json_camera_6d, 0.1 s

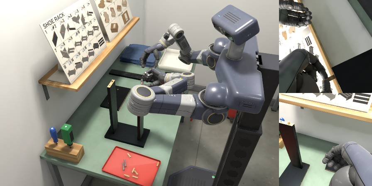R 52 -148 1357, -16 97 16, -95 -19 25, 50, tips 15 14 125, 21 79 125, 4 79 126, -12 80 122, -28 82 109. L 4 -44 1208, -94 34 2, 20 61 -76, 0, tips 18 -37 106, 19 -54 108, 6 -45 63, -10 -43 57, -22 -42 51. Base. Camera 1093, 0 -79 -62
{"right": {"position": [0.052, -0.148, 1.357], "rotation": [-0.274, 0.113, -0.955, -0.949, -0.192, 0.250], "gripper": 0.050, "thumb": [0.015, 0.014, 0.125], "index": [0.021, 0.079, 0.125], "middle": [0.004, 0.079, 0.126], "ring": [-0.012, 0.080, 0.122], "little": [-0.028, 0.082, 0.109]}, "left": {"position": [0.004, -0.044, 1.208], "rotation": [0.267, 0.717, 0.644, 0.203, 0.611, -0.765], "gripper": 0.000, "thumb": [0.018, -0.037, 0.106], "index": [0.019, -0.054, 0.108], "middle": [0.006, -0.045, 0.063], "ring": [-0.010, -0.043, 0.057], "little": [-0.022, -0.042, 0.051]}, "base": [0.000, 0.000, 0.000]}

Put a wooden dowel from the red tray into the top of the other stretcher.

{"right": {"position": [0.052, -0.148, 1.357], "rotation": [-0.274, 0.113, -0.955, -0.949, -0.192, 0.250], "gripper": 0.050, "thumb": [0.016, 0.014, 0.125], "index": [0.021, 0.079, 0.125], "middle": [0.004, 0.079, 0.126], "ring": [-0.013, 0.079, 0.121], "little": [-0.028, 0.082, 0.109]}, "left": {"position": [0.004, -0.041, 1.211], "rotation": [0.267, 0.717, 0.644, 0.203, 0.612, -0.765], "gripper": 0.000, "thumb": [0.018, -0.041, 0.104], "index": [0.020, -0.049, 0.105], "middle": [0.006, -0.045, 0.064], "ring": [-0.010, -0.043, 0.057], "little": [-0.022, -0.042, 0.051]}, "base": [0.000, 0.000, 0.000]}
